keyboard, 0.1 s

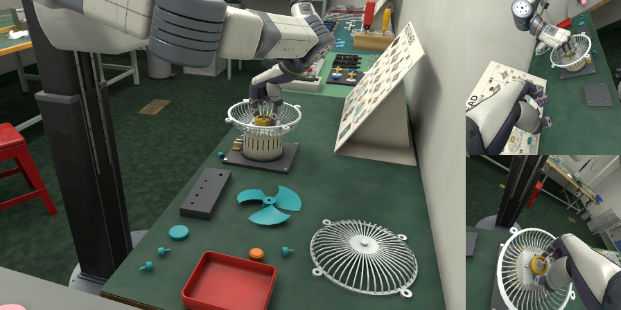R 77 356 844, 0 100 0, -66 0 75, 22, tips 15 20 124, 15 71 125, 6 44 72, -10 40 64, -21 39 58. L 187 268 1077, 0 100 -1, -19 0 98, 24, tips 15 -27 124, 24 -66 126, 7 -67 125, -10 -41 66, -21 -39 60. Base. Camera 459, 0 48 88, 100 0 0

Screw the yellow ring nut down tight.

R> f1 x15 thumb 0 2 0 index 0 -1 0 middle 0 0 -2 ring 0 0 -2 little 0 1 -1
